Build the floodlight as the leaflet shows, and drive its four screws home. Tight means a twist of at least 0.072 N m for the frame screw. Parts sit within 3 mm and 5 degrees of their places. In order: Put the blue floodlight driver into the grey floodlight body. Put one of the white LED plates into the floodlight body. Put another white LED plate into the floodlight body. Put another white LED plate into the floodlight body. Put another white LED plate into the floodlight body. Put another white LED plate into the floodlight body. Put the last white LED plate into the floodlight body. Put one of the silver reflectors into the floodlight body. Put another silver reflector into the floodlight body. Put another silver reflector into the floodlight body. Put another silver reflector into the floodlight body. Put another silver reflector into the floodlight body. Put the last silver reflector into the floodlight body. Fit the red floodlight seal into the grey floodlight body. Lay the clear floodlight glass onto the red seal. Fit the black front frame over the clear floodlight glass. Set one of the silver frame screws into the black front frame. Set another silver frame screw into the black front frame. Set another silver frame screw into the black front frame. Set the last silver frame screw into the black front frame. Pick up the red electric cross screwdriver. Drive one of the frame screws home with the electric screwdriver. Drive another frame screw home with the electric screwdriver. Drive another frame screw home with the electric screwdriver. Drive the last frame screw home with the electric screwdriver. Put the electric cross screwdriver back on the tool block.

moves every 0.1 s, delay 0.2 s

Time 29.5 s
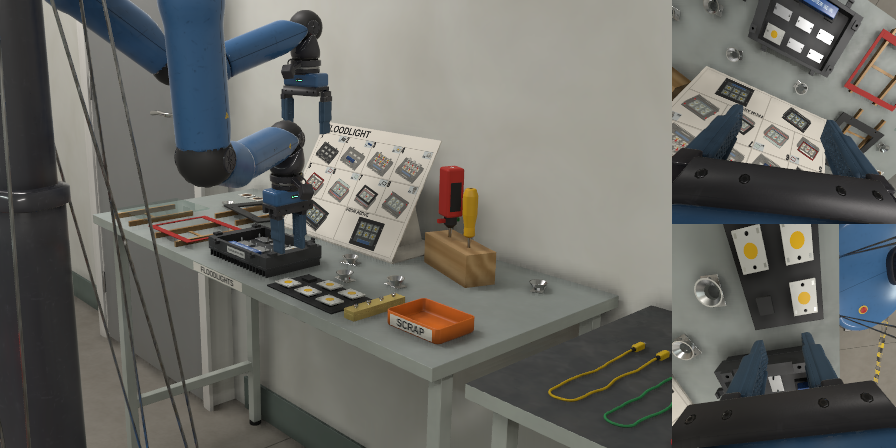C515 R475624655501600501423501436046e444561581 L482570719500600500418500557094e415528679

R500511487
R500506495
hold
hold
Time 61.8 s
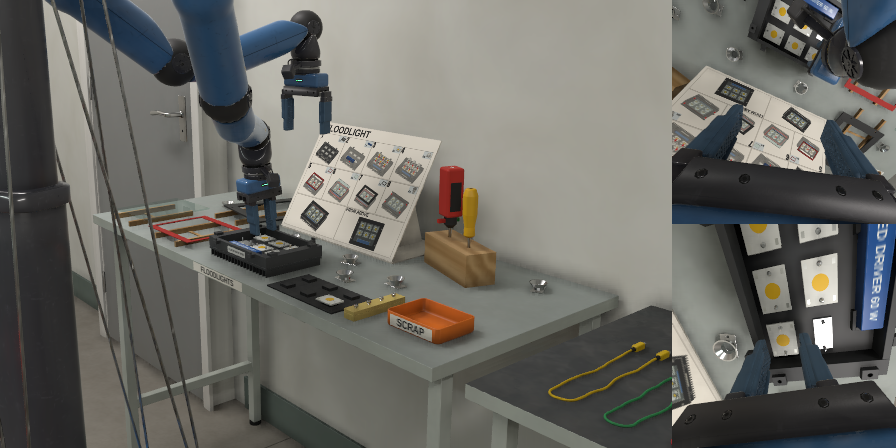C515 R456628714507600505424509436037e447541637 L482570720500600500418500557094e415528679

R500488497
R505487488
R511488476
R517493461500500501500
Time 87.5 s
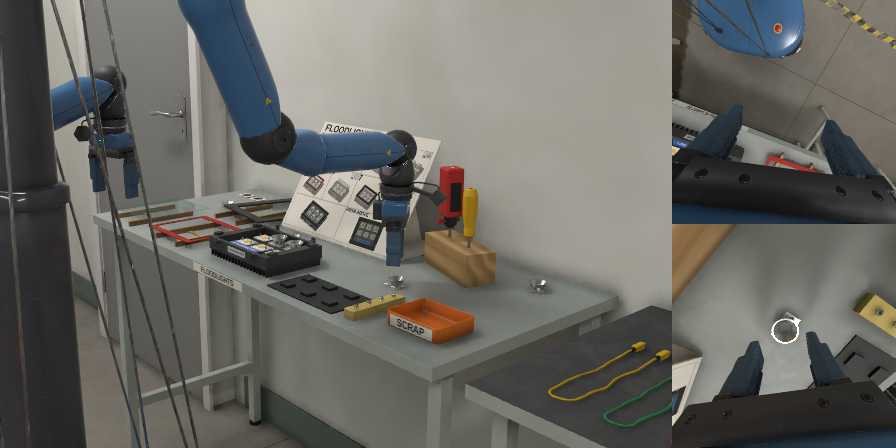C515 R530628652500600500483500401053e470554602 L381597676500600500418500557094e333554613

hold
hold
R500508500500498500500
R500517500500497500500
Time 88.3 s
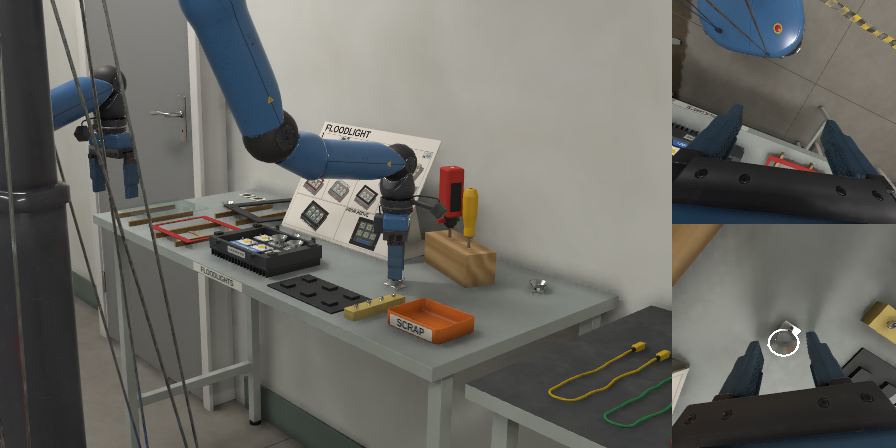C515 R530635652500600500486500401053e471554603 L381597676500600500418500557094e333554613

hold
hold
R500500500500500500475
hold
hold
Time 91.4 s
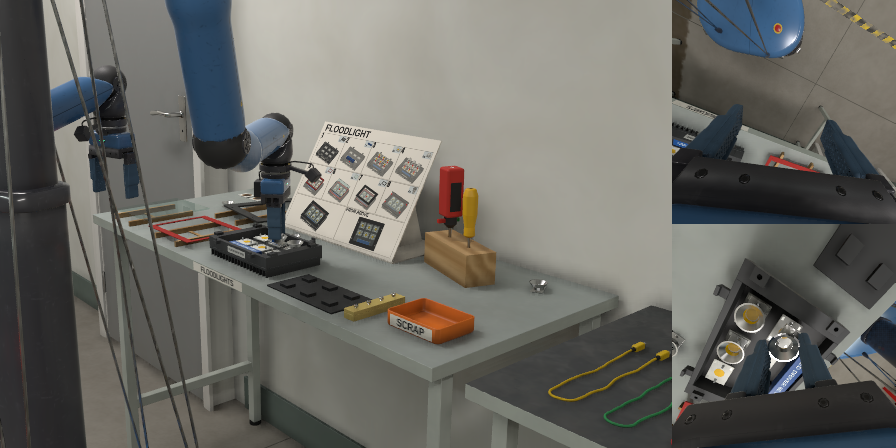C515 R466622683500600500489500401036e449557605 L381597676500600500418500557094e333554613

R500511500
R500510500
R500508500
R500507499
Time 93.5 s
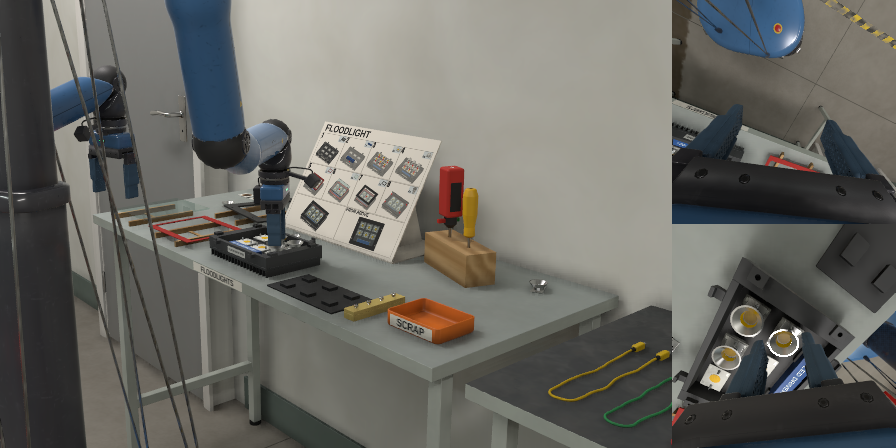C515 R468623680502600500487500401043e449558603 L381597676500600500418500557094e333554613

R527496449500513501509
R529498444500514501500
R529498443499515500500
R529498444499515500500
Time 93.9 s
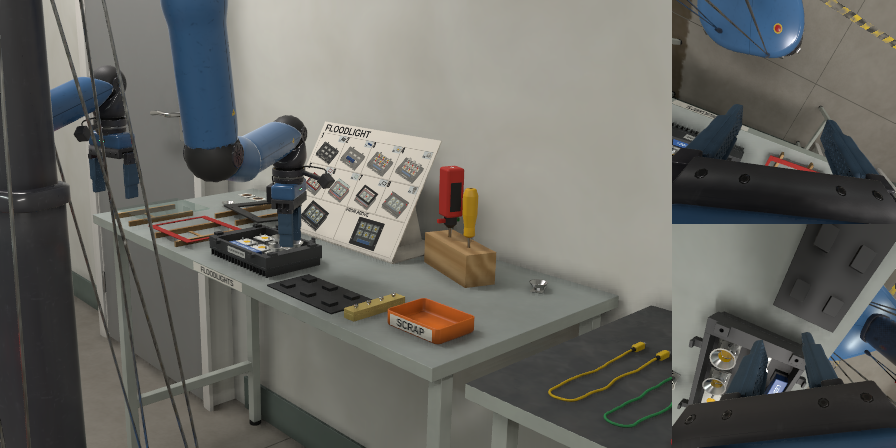C515 R478621661501600501470501405043e446561587 L381597676500600500418500557094e333554613

R529498444500514500500
R529498444500514499500
R529499444499515499500
R529499444499515500500
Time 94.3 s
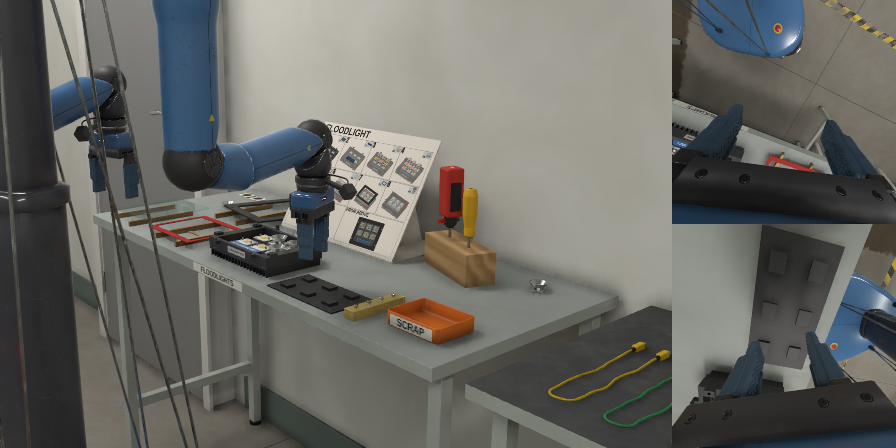C515 R491620636500600501450501414052e439561575 L381597676500600500418500557094e333554613

R529498444499514500500
R530498444499514499500
R529498444499515500500
R528498447499514500500
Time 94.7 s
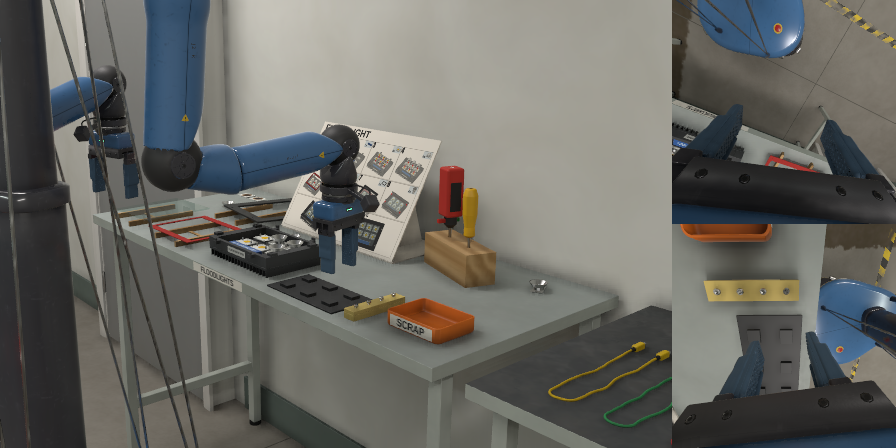C515 R505619608500600501430500429052e432560575 L381597676500600500418500557094e333554613

R527498450499513499500
R521499460499509499500
R515499472499505500500
R508499486
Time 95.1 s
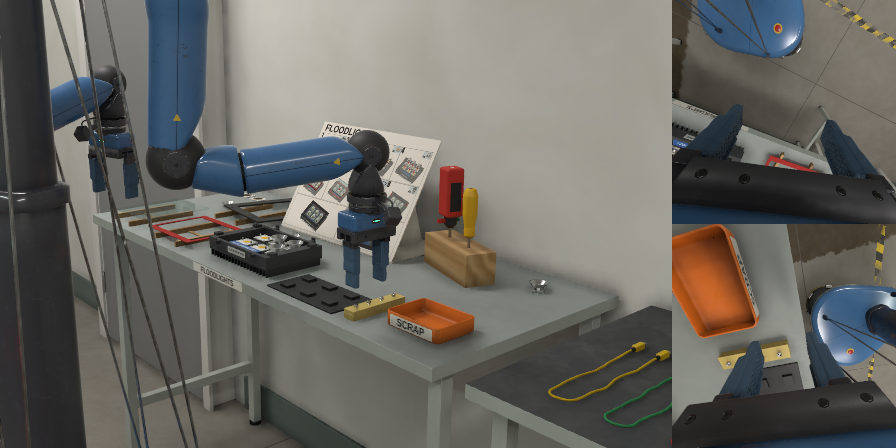C515 R515619590500600501419501441052e435561579 L381597676500600500418500557094e333554613

R503500496
hold
R500500500
B500499501
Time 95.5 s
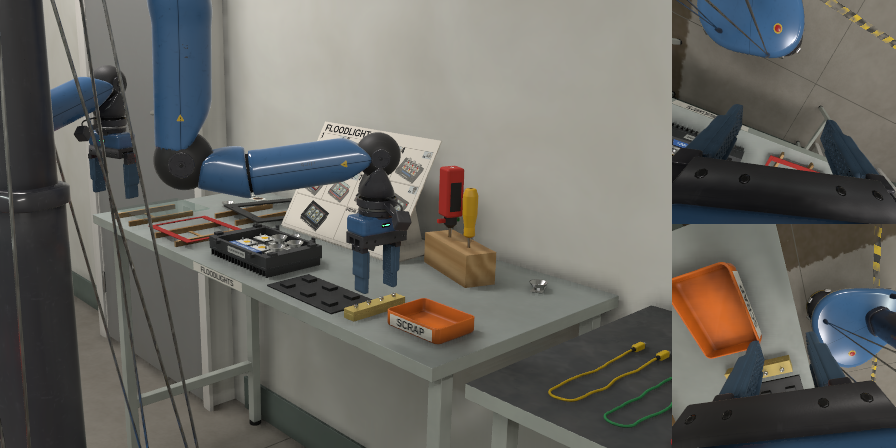C515 R517618587500600500418500442052e437561580 L381597676500600500418500557094e333554613

B502496508
B506491520
B511484534
B514478547
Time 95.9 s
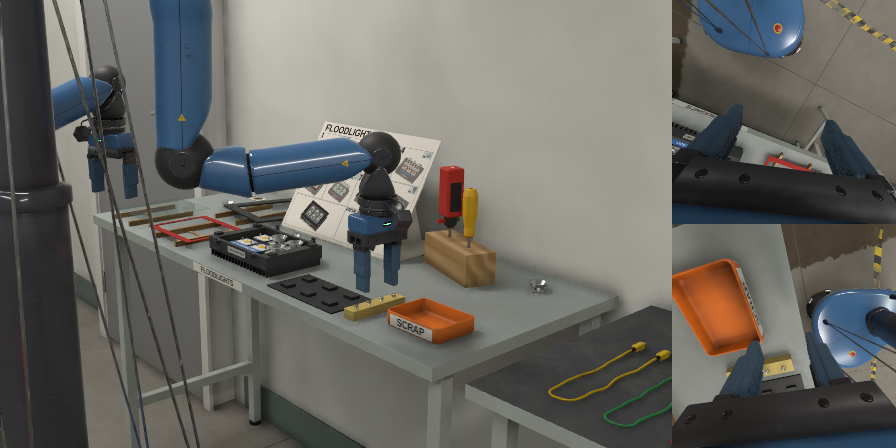C515 R518618590500600500420500440052e440561581 L380597675500600500416500555094e335554612

B517473557
B520470565
B522468570
B522468571
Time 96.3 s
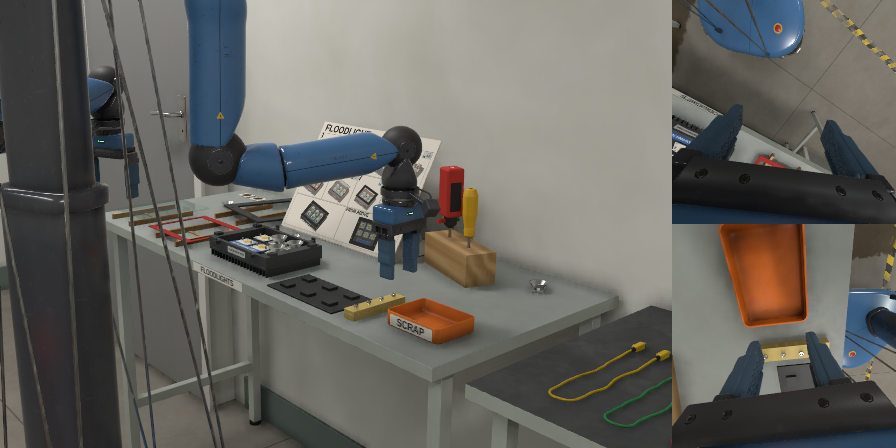C515 R533619617500600500434500425052e455561590 L381597673500600500407500537094e346554603

B521469569
B519472564
B517475557
B513479546
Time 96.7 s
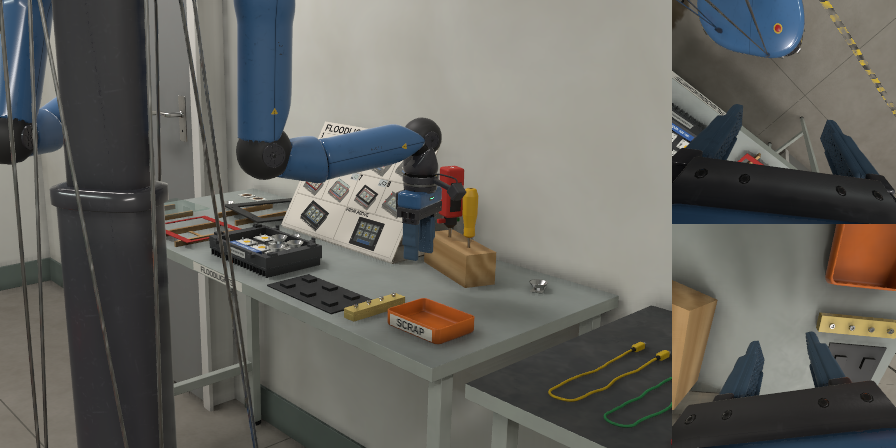C515 R541619643500600500449500414052e471561605 L381597670500600500402500520094e362554594

B509484534
B505491519
hold
hold
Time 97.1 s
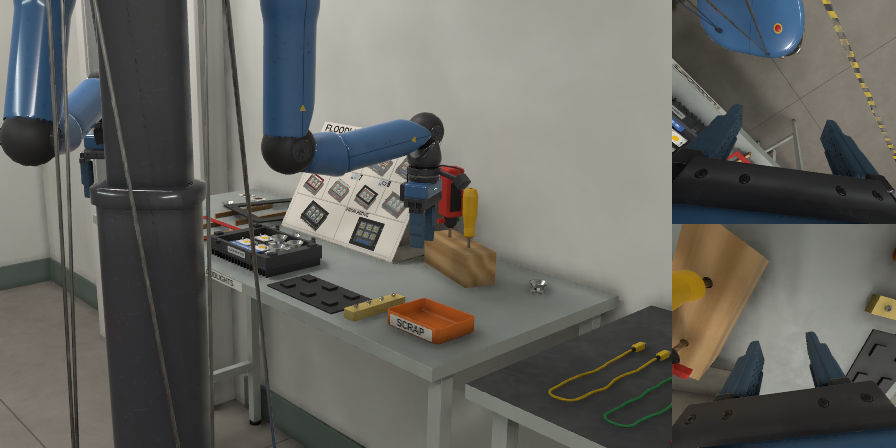C515 R544619660500600500458500409052e478561613 L382597669500600500400500509094e371554591

hold
hold
hold
hold
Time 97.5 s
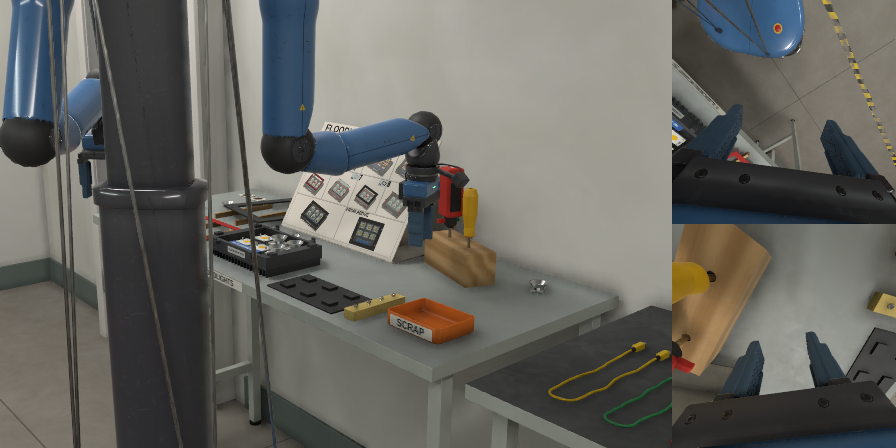C515 R543618659500600500458500409052e478561613 L381597669500600500400500509094e371554591

R513500490500498500500
R526500478500495500500
R536499469500493500500
R543499465500492500500
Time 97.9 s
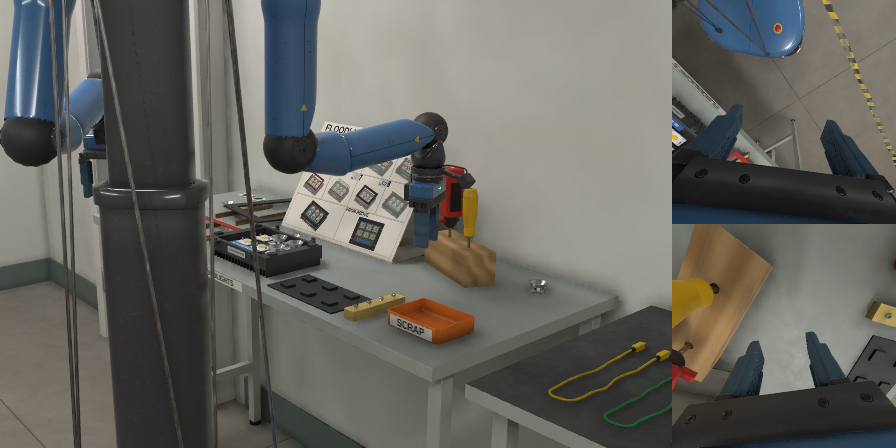C515 R551619653500600500463500407052e480561615 L381597669500600500400500509094e371554591

R550500469500492500500
R555500477499492500500
R558500489499492499500
R559500501499491499500
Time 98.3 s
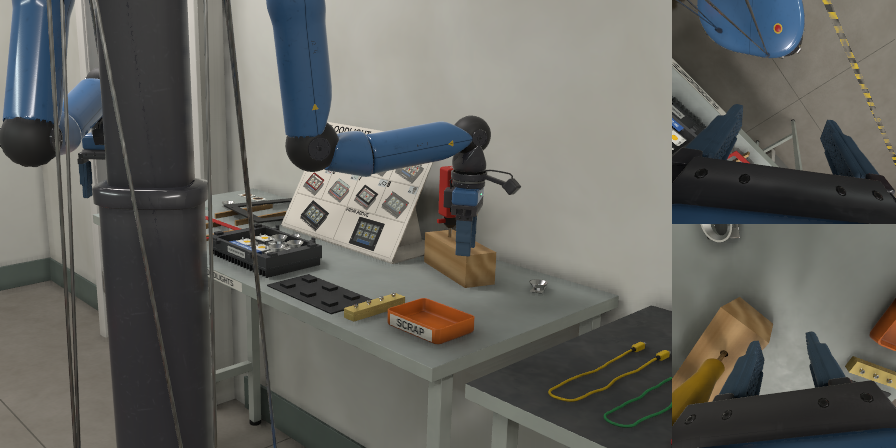C515 R574619641499600500474500403052e494560620 L381597669500600500400500509094e371554591

R558500510499491500500
R555502516500492499500
R544511515500493499500
R530520511500494499500
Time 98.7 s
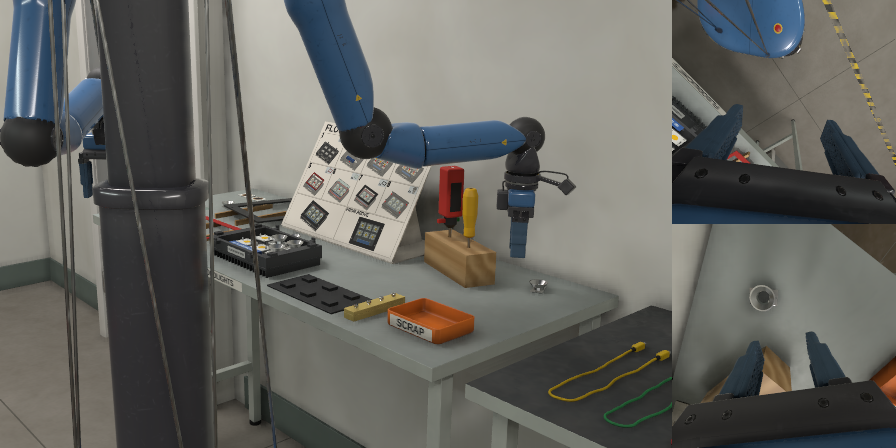C515 R598620646500600500487500401052e519553626 L381597669500600500400500509094e371554591

R515520506
R504515502500499499500
R499508501
hold
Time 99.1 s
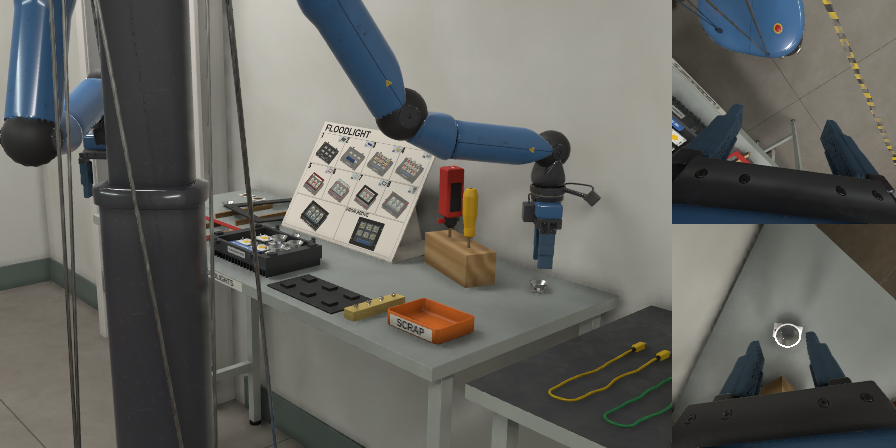C515 R604628648500600500491500400052e530547629 L381597669500600500400500509094e371554591

hold
R500500500
hold
hold
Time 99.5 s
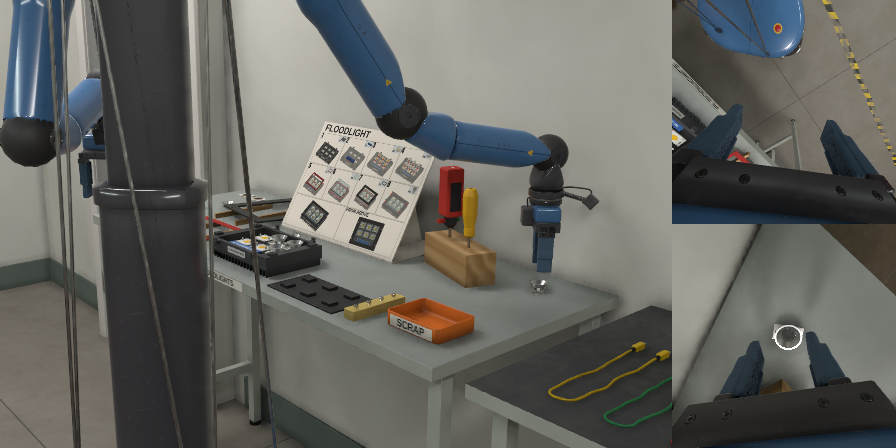C515 R604628648500600500491500400052e529547629 L381597669500600500400500509094e371554591

hold
R499500500
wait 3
R498508498500507500500
R496516496500512500500
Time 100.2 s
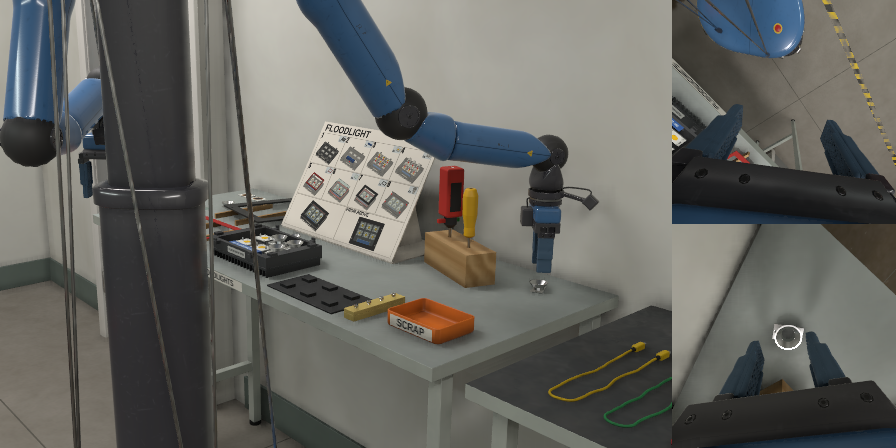C515 R604628648500600500491500400052e529548629 L381597669500600500400500509094e371554591

R497516497500509500500
R500511499
R500508500
R500506500
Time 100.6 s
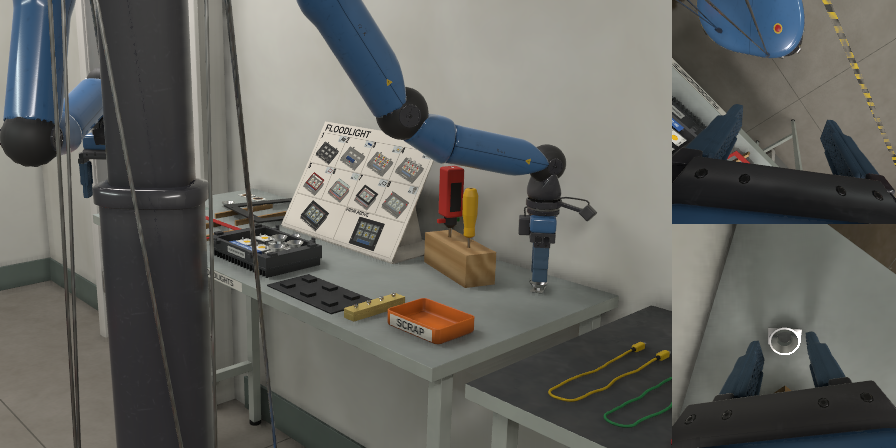C515 R603634647500600500479500402052e531547629 L381597669500600500400500509094e371554591

R500504500
hold
hold
R500499500500500500476
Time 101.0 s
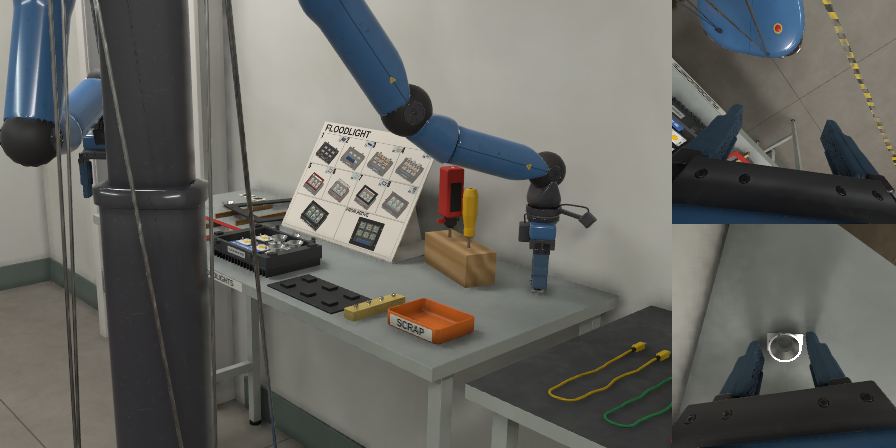C515 R603637647500600500479500402052e532546629 L381597669500600500400500509094e371554591

hold
hold
hold
hold
hold
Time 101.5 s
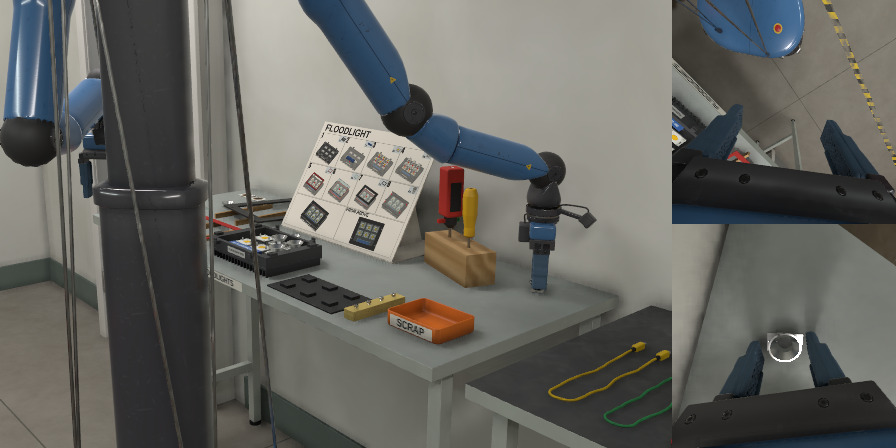C515 R603637647500600500479500402042e532546629 L381597669500600500400500509094e371554591

hold
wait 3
R497484500
R492469499
R477469498500499500500
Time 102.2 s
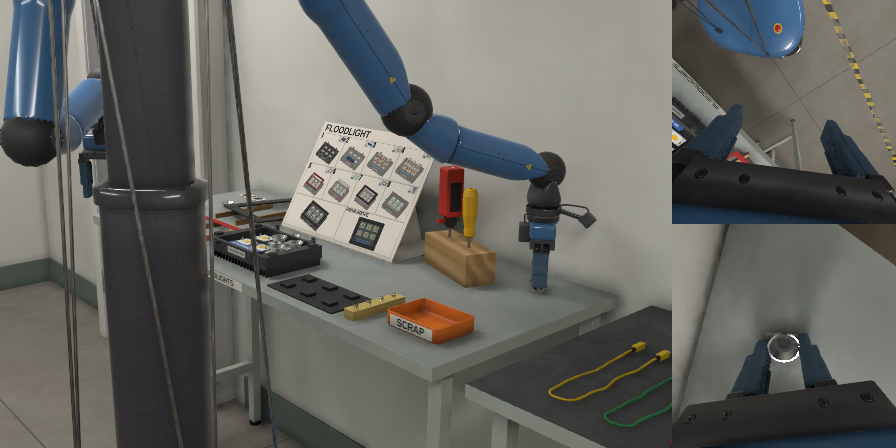C515 R603636647500600500479500402036e529547629 L381597669500600500400500509094e371554591

R462474497
R452476496500498501500
R448476496500498501500
R445477499500498501500
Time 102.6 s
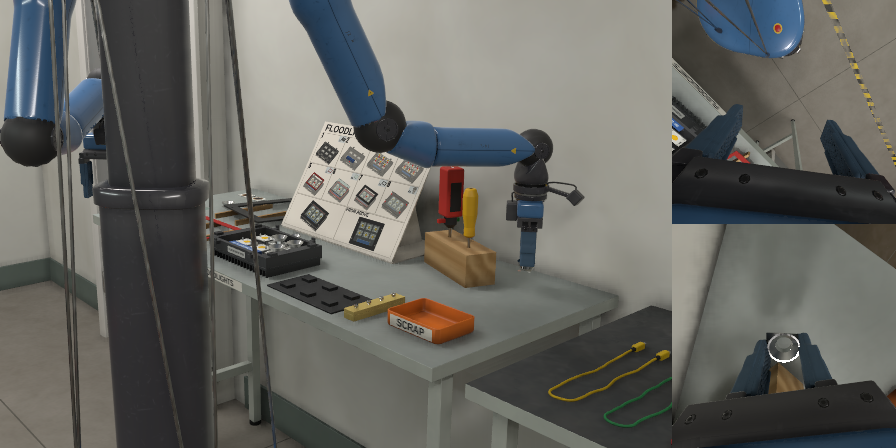C515 R591623646501600500480500402036e511556624 L381597669500600500400500509094e371554591

R444480504500496501500
R445484513500494501500
R446489521500492501500
R446492526500491501500
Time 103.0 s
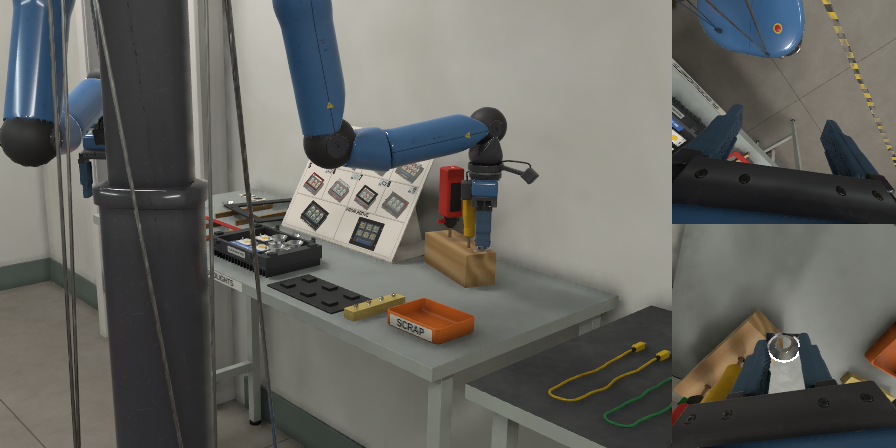C515 R567613646501600500485500401036e489561619 L381597669500600500400500509094e371554591

R447495530500491501500
R449496531501490501500
R449496531501490501500
R448497531500489501500
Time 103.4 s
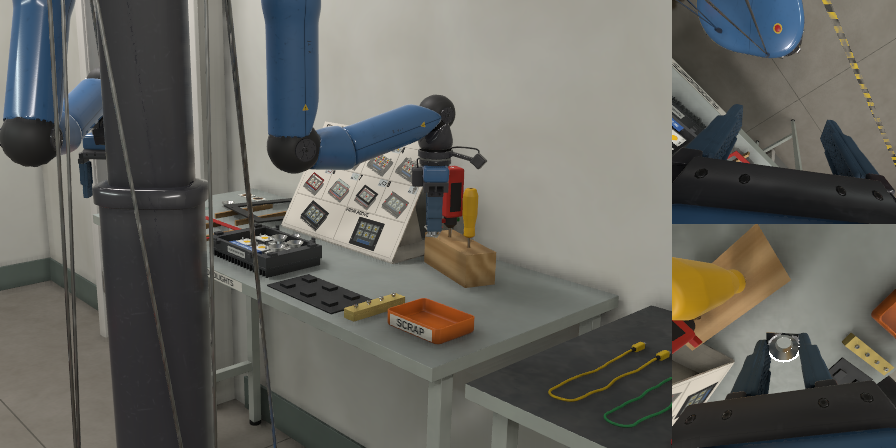C515 R541609660501600499501499400036e477561612 L381597669500600500400500509094e371554591

R447499530500488501500
R446502527501486501500
R445505525501484501500
R444508523501482501500
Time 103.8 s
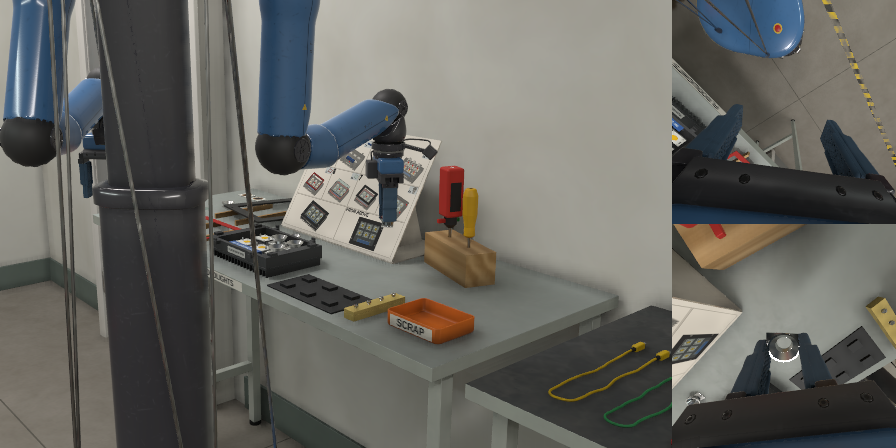C515 R517609673501600499519499402036e476560605 L381597669500600500400500509094e371554591

R444511521500480501500
R444512520500480501500
R444511521501480501500
R444511521501480501500
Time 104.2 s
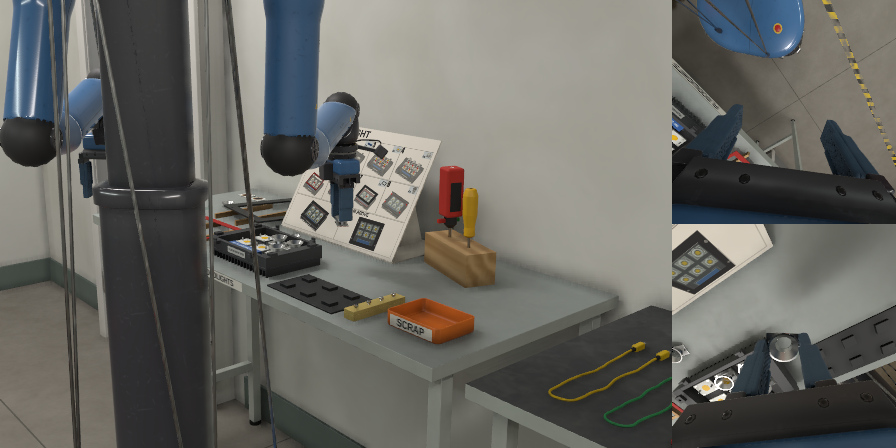C515 R496612681501600499543499410036e481560604 L381597669500600500400500509094e371554591

R444511521500480501500
R446511520500481501500
R451510518500482501500
R463509513500486501500
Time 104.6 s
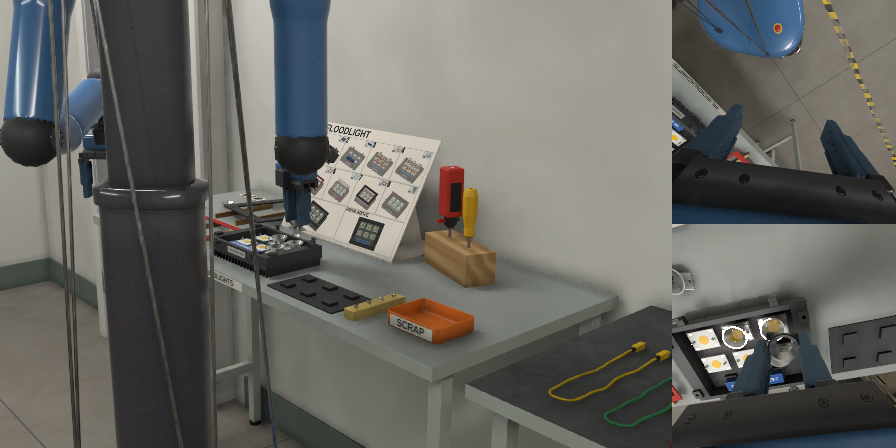C515 R472617690501600500568499427036e484561613 L381597669500600500400500509094e371554591

R477509508500492501500
R489508504500496501500
R496505501
R499503500
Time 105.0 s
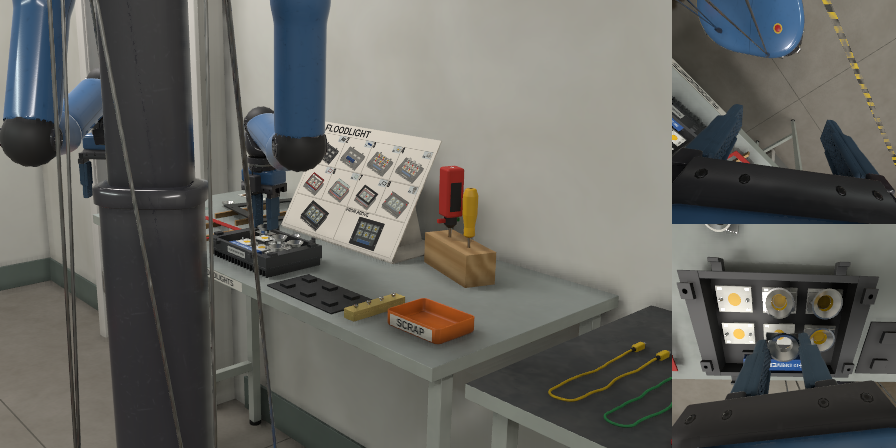C515 R458621695501600499580499440036e482561620 L381597669500600500400500509094e371554591

R500501500
hold
hold
R500501500
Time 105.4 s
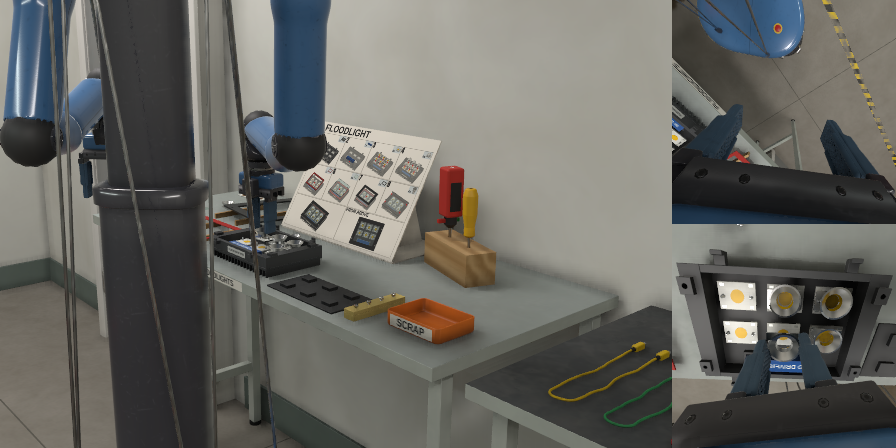C515 R457623695500600500580499440036e482561620 L381597669500600500400500509094e371554591

R499506499501500499500
R498510498
R499510499501500500500
R500508500501500500500
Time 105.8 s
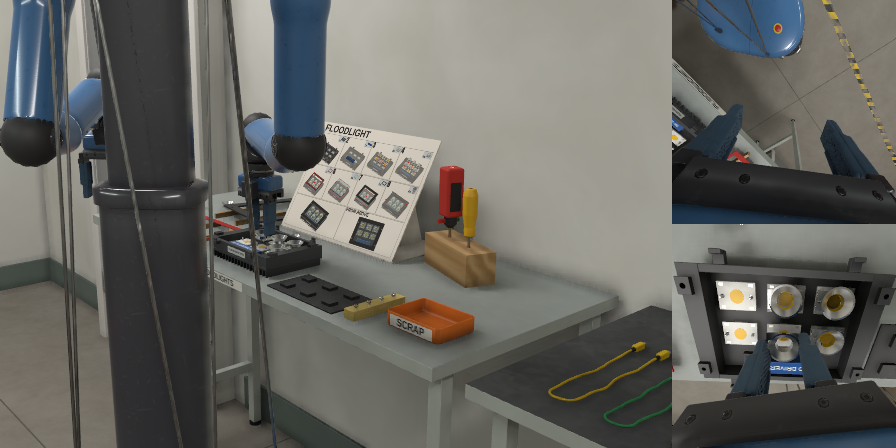C515 R457626695501600500580499440036e482561619 L381597669500600500400500509094e371554591

R500507500
R500506500
R500504500
hold
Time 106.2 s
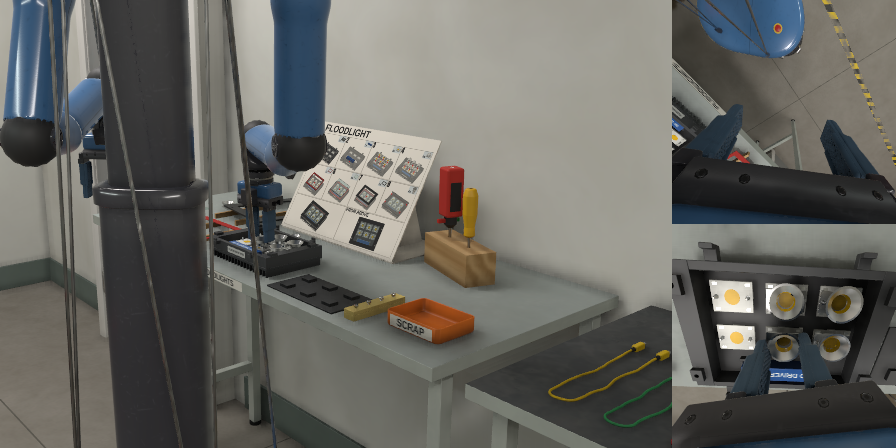C515 R457629695501600501580500440036e482561619 L381597669500600500400500509094e371554591

hold
R500500500500500500510
R500500500500500500506
hold
hold
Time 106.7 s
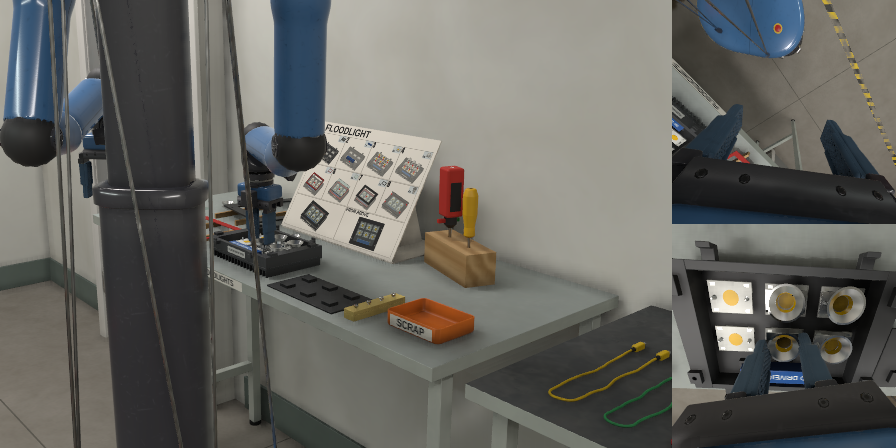C515 R457629695501600501580500440036e482561619 L381597669500600500400500509094e371554591

hold
hold
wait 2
R500493500
R501486502
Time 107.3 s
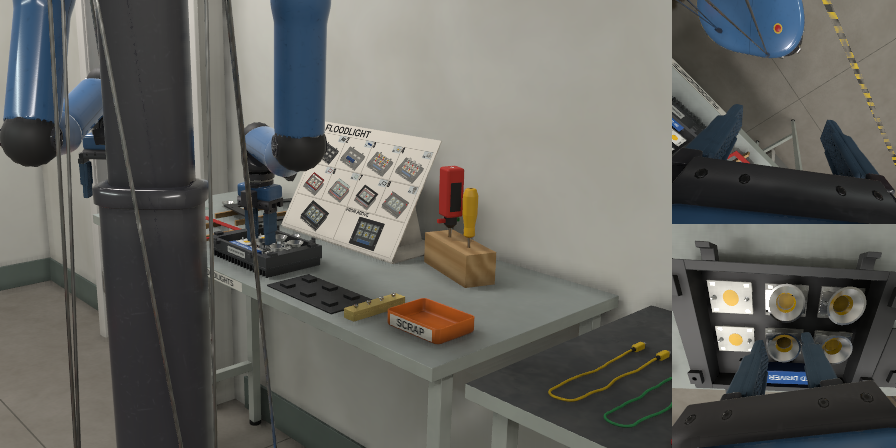C515 R457629695501600501580500440042e482561619 L381597669500600500400500509094e371554591

R504485510500502500500
R509487521500504500500
R516493536499506500500
R521498549499509500510
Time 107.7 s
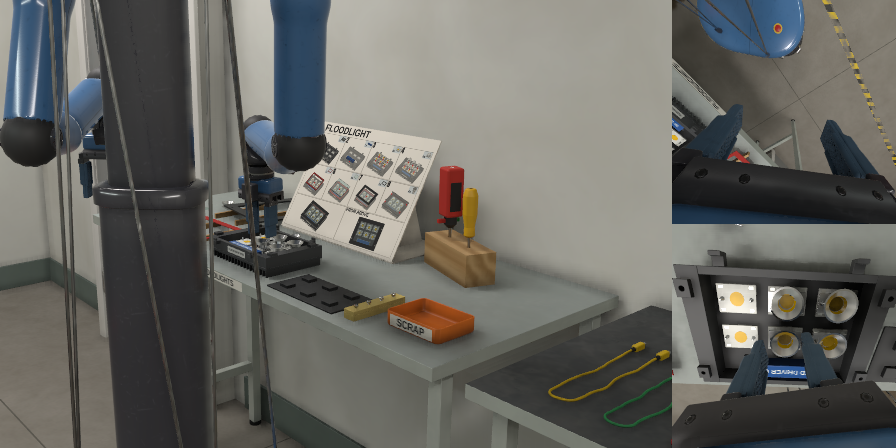C515 R458624698501600501579500439042e481561622 L381597669500600500400500509094e371554591

R523501554500510501500
R522503553500509501500
R520506546500508500500
R516509538501507500500
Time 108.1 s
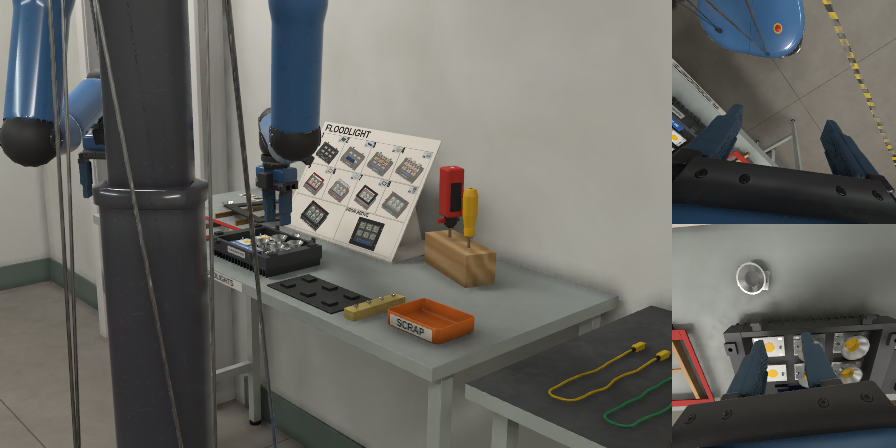C515 R467623719500600500570500429042e479557643 L381597669500600500400500509094e371554591

R510510524501504500500
R504509510
R501506503
hold
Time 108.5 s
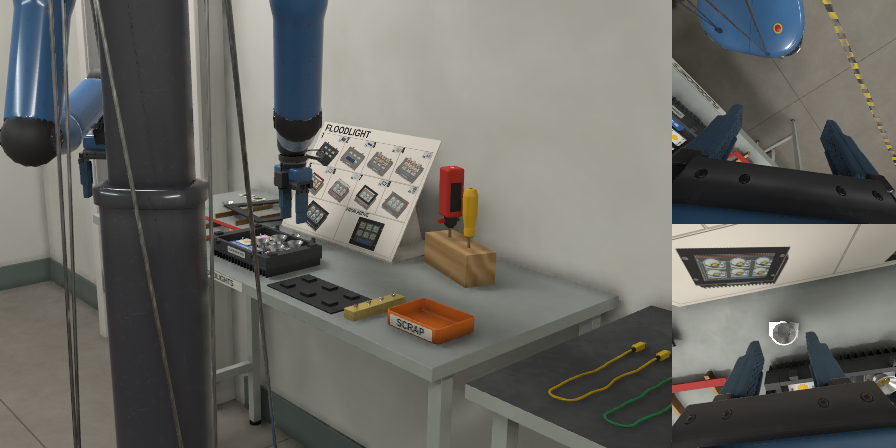C515 R473627734500600500564500423052e480552656 L381597669500600500400500509094e371554591

hold
R500500499
hold
R499504498500506500500
R498510496500516500500
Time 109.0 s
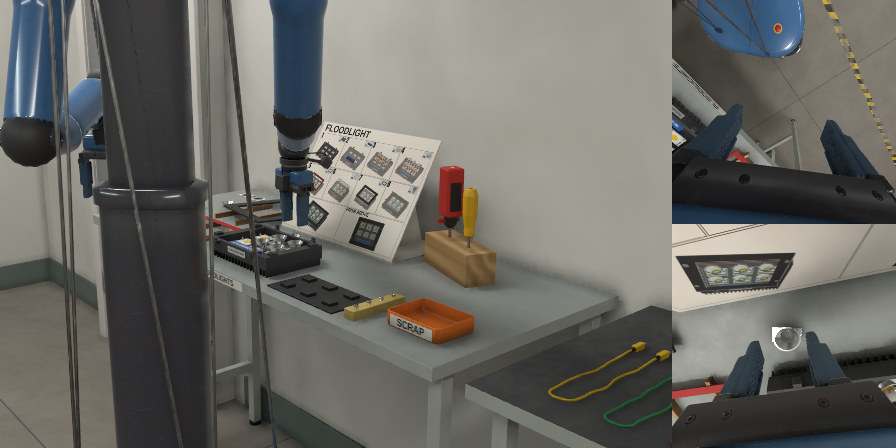C515 R473628734500600500564500423052e480552656 L381597669500600500400500509094e371554591

R497514495500517500500
R498515497500509500500
R499513499500503500500
R500509500
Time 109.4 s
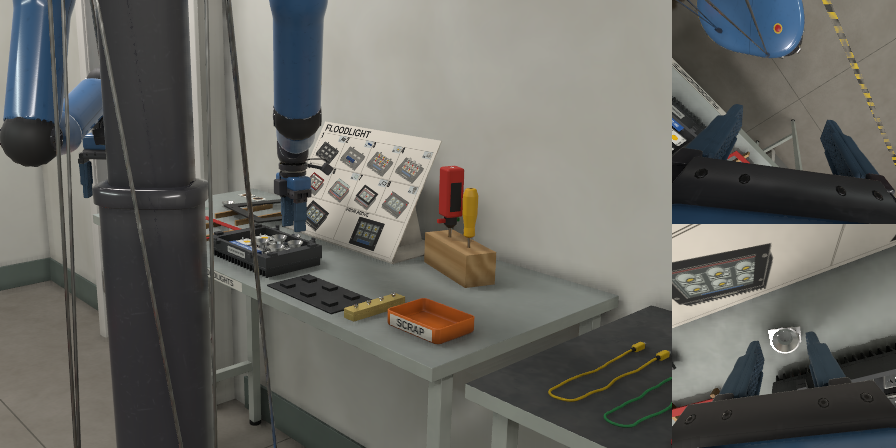C515 R473634732500600500548500412052e480552656 L381597669500600500400500509094e371554591

R500505500500500500476
hold
hold
hold
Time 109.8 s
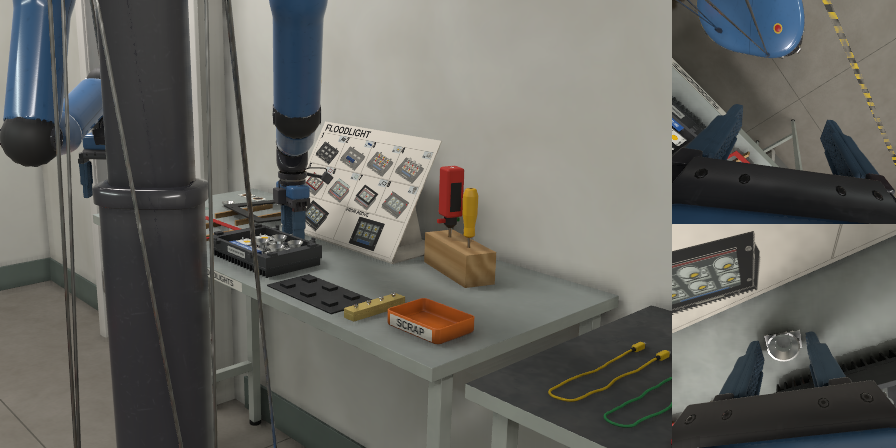C515 R473637732500600500547500412052e479551657 L381597669500600500400500509094e371554591

hold
hold
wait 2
R499484498500499500500
R496468495500497500500
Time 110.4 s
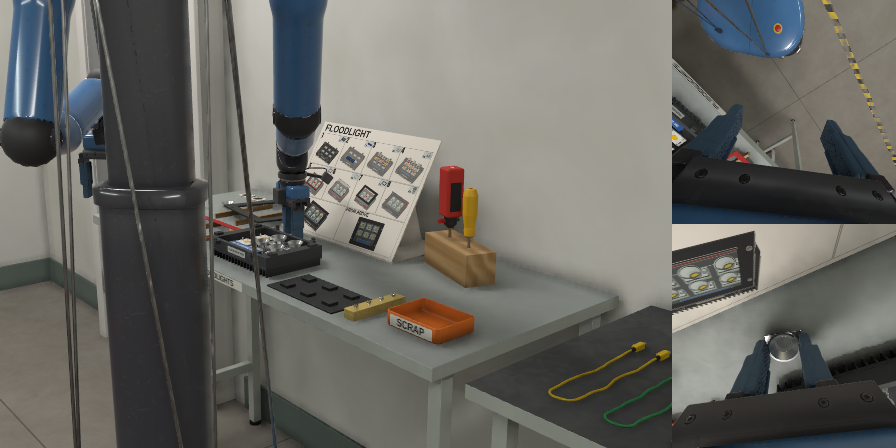C515 R472637732500600500547500412037e479552657 L381597669500600500400500509094e371554591

R486462484500493500500
R476465472500489500500
R470479465499488500500
R470494466499490500500
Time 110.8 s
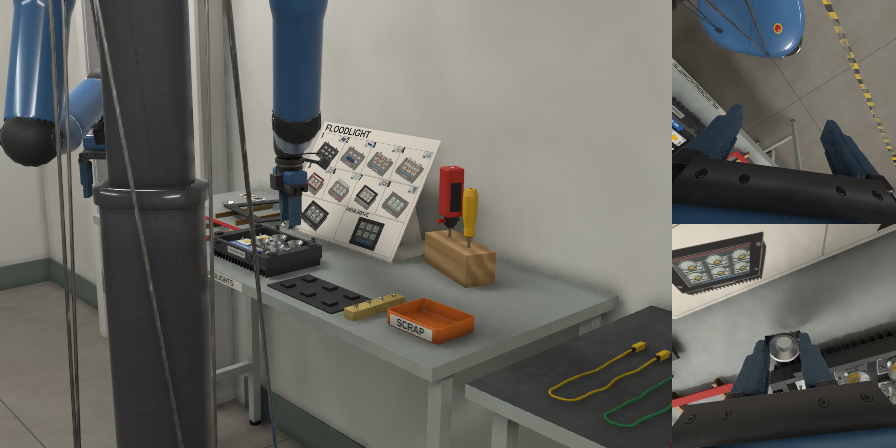C515 R467622726500600501556501417037e479556646 L381597669500600500400500509094e371554591

R478503476499494500500
R488506486
R495506494
R498505499
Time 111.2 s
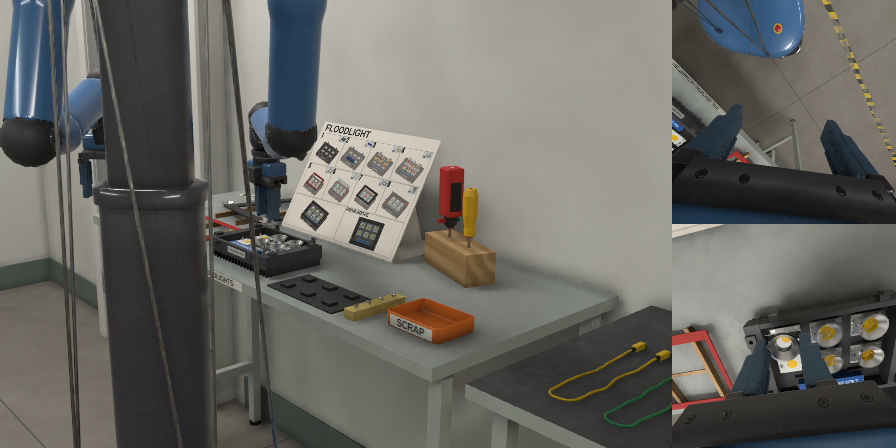C515 R457621715501600500564500423037e478558638 L381597669500600500400500509094e371554591

hold
hold
hold
hold
